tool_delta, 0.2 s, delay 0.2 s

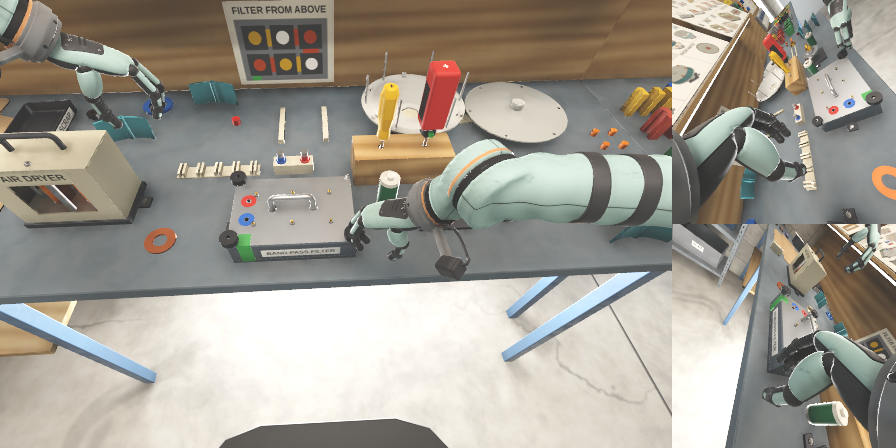R 63 426 266, 0 100 1, -89 -1 45, 35, tips 12 13 104, 20 63 105, 4 59 104. L -285 293 405, -1 100 0, -87 -1 -49, 40, tips 13 -13 105, 20 -66 105, 5 -66 105. Base. Head -3 46. Camera 1347, 0 81 59, 100 -1 0

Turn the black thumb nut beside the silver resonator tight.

R498531503501501499507t501500500i501503500m503511502 L498502501500500500501t500500500i500500500m499499500 B500500500 E500500
